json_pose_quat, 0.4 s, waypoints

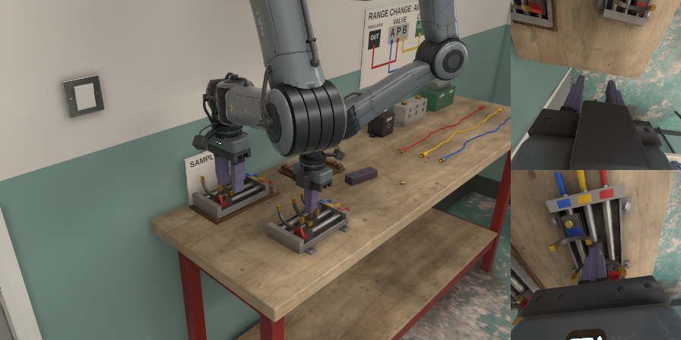R 146 -42 67, 0 0 -100, -100 -1 0, 0. L 200 182 205, 0 0 -100, -100 0 0, 42. Base. Camera -528 760 692, 67 -60 -44, -68 -73 -3
{"right": {"position": [0.146, -0.042, 0.067], "rotation": [0.000, 0.709, -0.705, -0.002], "gripper": 0.000}, "left": {"position": [0.200, 0.182, 0.205], "rotation": [0.001, 0.708, -0.707, 0.002], "gripper": 0.042}, "base": [0.000, 0.000, 0.000]}

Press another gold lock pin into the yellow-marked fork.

{"right": {"position": [0.146, -0.042, 0.059]}}
